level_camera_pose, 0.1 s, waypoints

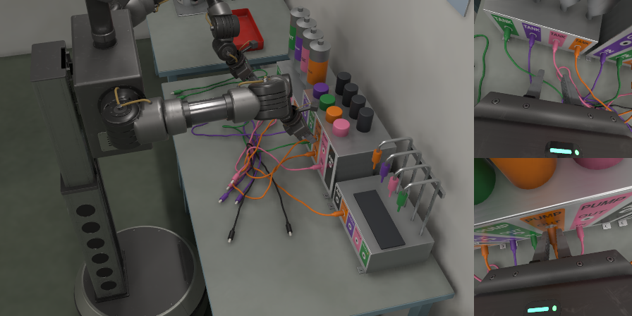R 246 1290 1399, 56 82 14, 23 0 -97, 15. L 66 1261 1672, 56 82 13, 23 0 -97, 34. Base. Camera 1420, 0 70 71, 100 1 0
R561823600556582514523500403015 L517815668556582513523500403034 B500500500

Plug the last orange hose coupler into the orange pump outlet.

R562823600556582513523501403000
